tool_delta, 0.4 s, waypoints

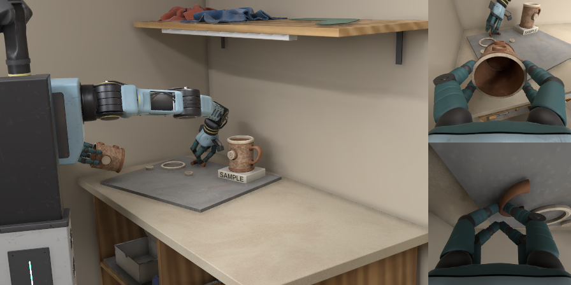R -77 606 2261, -32 86 40, -78 0 -62, 4, tips 18 -7 130, 19 13 131, -19 5 130, -19 -6 130. L -444 530 2070, 89 33 31, 33 -1 -94, 71, tips 19 43 131, 19 -45 131, -19 -47 131, -19 45 131. Base. Camera 1463, -1 24 97, 100 4 0

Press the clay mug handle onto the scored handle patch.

R462530458508493484496t500506498i500488496m500493497r500507497 L527541539500500500486t499462491i501558478m501560478r501441478 B500500501
